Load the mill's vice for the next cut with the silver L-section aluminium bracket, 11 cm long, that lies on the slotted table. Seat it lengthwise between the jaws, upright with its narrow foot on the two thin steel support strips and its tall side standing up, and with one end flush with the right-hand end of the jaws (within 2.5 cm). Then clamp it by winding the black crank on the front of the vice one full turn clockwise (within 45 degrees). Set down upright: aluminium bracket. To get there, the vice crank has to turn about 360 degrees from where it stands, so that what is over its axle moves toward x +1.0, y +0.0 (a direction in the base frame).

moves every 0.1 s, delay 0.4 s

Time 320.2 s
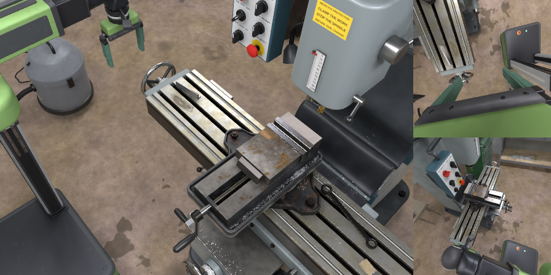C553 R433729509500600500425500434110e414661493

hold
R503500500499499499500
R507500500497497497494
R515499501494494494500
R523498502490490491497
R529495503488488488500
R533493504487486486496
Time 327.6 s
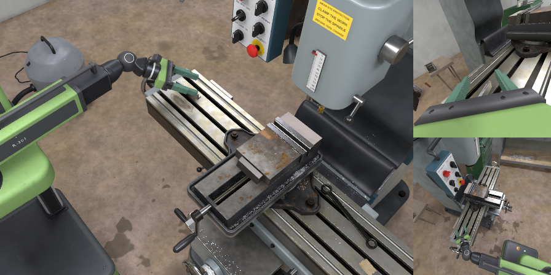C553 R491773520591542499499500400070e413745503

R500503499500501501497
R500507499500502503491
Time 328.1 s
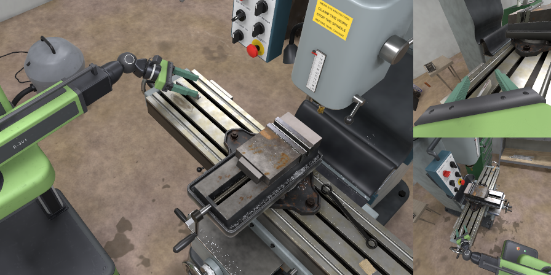C553 R491774520591542498498500400061e413746503

R499516499501506507500
R499512499501505506500
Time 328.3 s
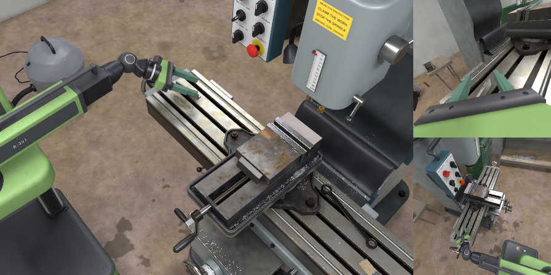C553 R491776520589545496496500400056e413746504

R499508499
R500504499
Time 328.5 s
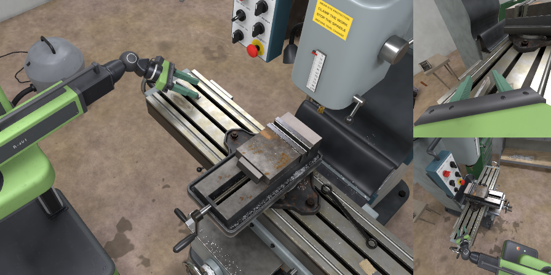C553 R491778520587549493492500400056e415746506

hold
hold
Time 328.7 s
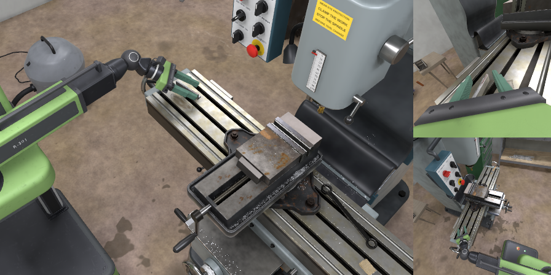C553 R491780520586551491490500401056e416746507

R500501500500500500481
hold
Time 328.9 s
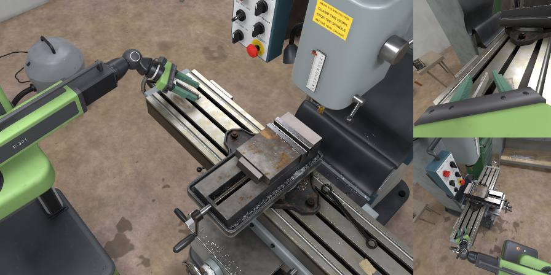C553 R491781519585553490489500401056e417746508

hold
hold
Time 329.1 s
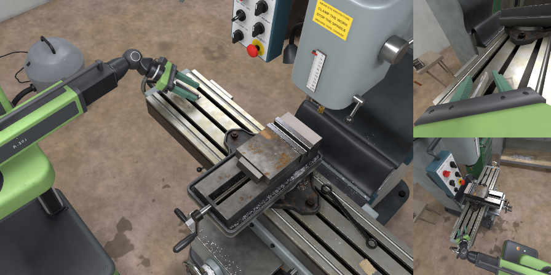C553 R491781519584553490488500401056e417746508

R500500500500500500484
hold
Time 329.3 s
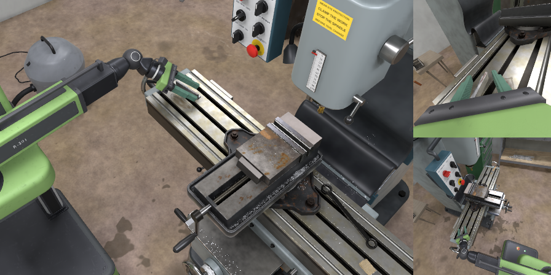C553 R491781519584553490488500401039e417746508

hold
hold
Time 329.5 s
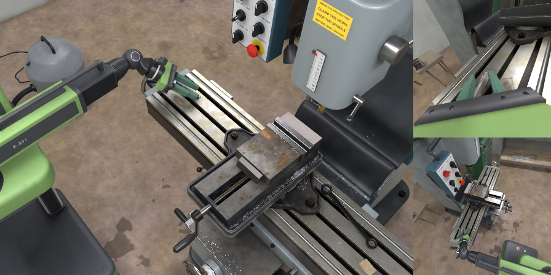C553 R491781519584553490488500401037e417746508

R500500500500500500479
hold
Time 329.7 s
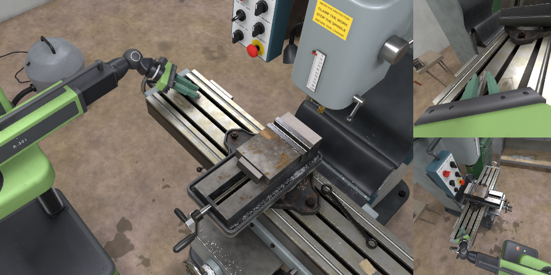C553 R491781519584553490488500401021e417746508

hold
hold
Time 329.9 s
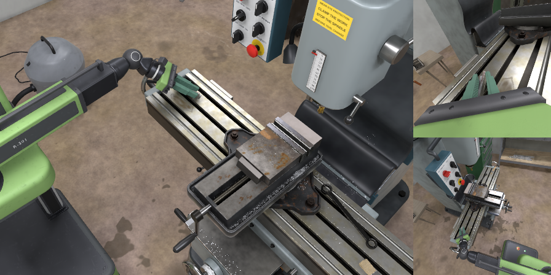C553 R491781520584553490488500401015e417746508

hold
hold
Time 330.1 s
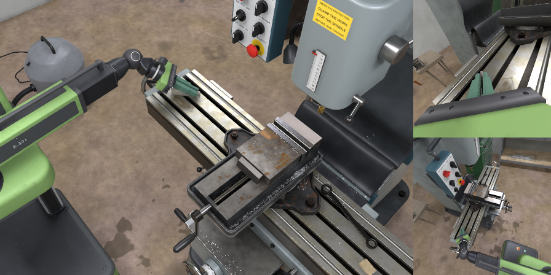C553 R490781520584553490488500401005e417746508

R500498499
R500494499e500495501
R500487500e500488501
R500479500e500480501
R500471500e499474501
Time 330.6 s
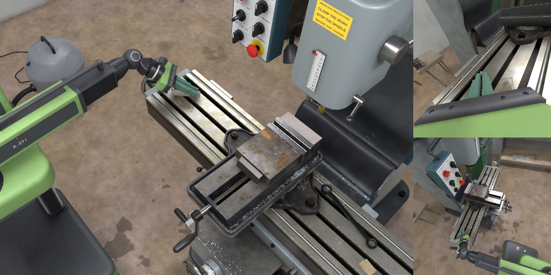C553 R490781520584553490488500401005e417745508

R500464500e498471501
R500463500500500500500e498471501
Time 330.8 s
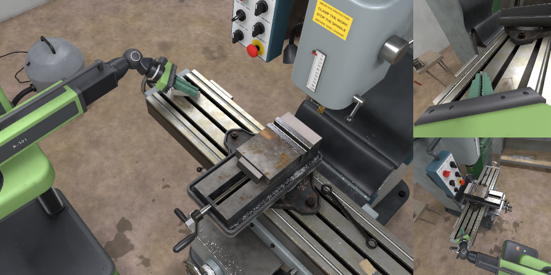C553 R490780519584553490488500401005e417744508

R500464500e498471501
R500467500e500471501
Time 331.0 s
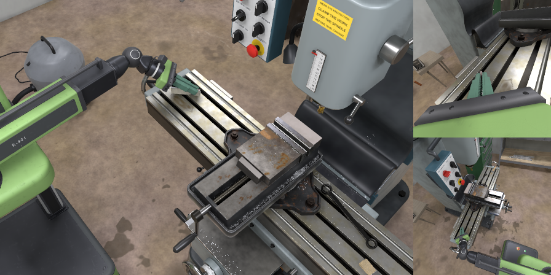C553 R491777519584553490488500401005e417740508

R500467500e500471500
R500467499e500471500
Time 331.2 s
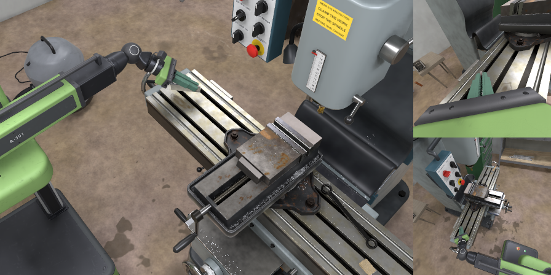C553 R490770520585552490488500401005e416735508

R500467499e500471500
R500467499e500471500
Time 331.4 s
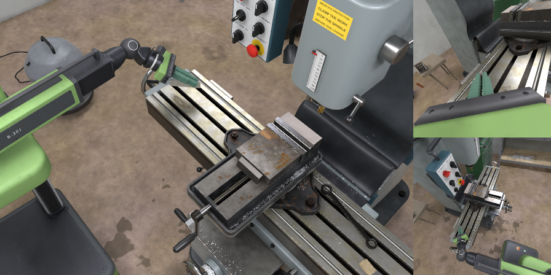C553 R490766520585551490488500401005e416730508

R501468500e500471501
R501468500e501471501
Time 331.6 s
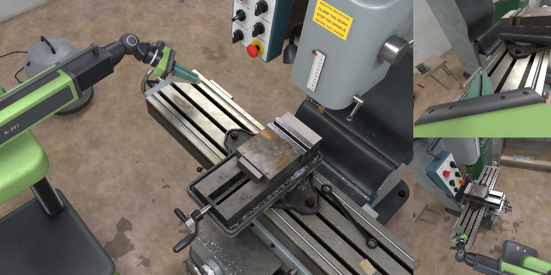C553 R490759520585551490488500401005e416725508

R500471500e501471501
R500477500e502473500
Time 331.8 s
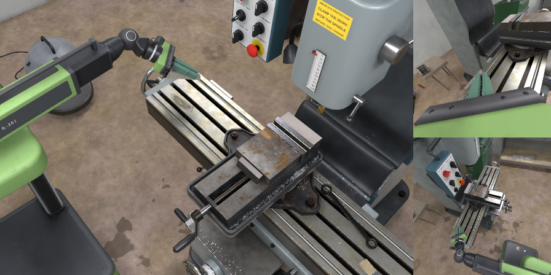C553 R490756519585551490488500401005e416720508

R500485500e502482500
hold
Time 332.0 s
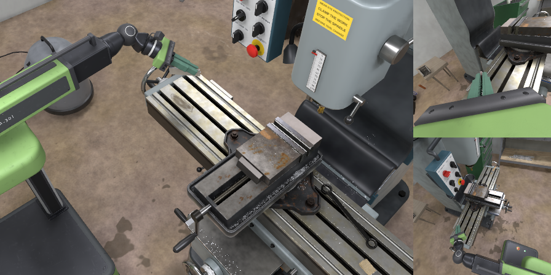C553 R491751519585551490488500401005e416715508

hold
hold
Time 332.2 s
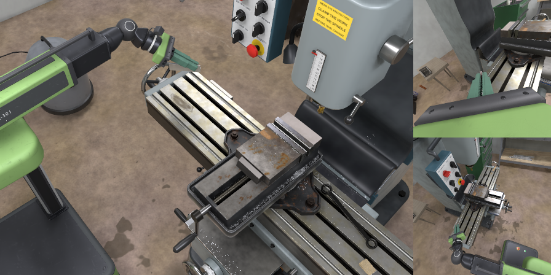C553 R491746519585552490488500401005e416710508

R501500498
R506500493500502500500
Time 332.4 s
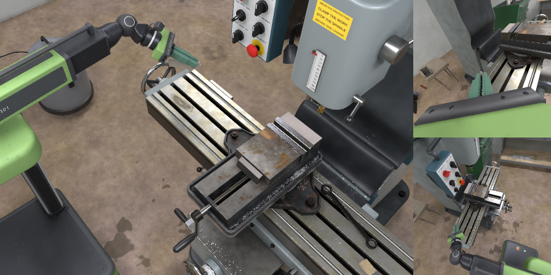C553 R491744519584553490488500401005e417708508

R514500485500504500500
R527500472500507500500
